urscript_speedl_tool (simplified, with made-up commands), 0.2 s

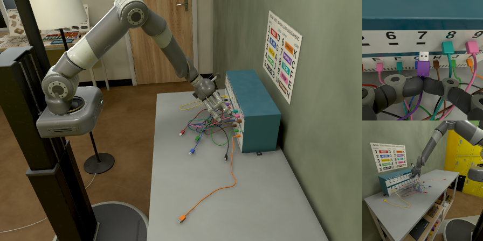R 168 735 1209, 67 74 -11, -8 -7 -99, 0, tips 0 -11 159, 30 94 176, 0 9 162, -30 94 176. Base. Camera 893, -3 55 83, 100 5 0

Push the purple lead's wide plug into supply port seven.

speedl(in_tool([0.000, 0.000, 0.000, 0.00, 0.00, 0.00]), a=5)
rq_move(255)
set_thumb([0.000, -0.025, 0.015])
set_index([0.000, -0.010, 0.005])
set_middle([0.000, 0.040, 0.030])
set_ring([0.000, -0.012, 0.005])
set_base([0.000, 0.000, 0.00])
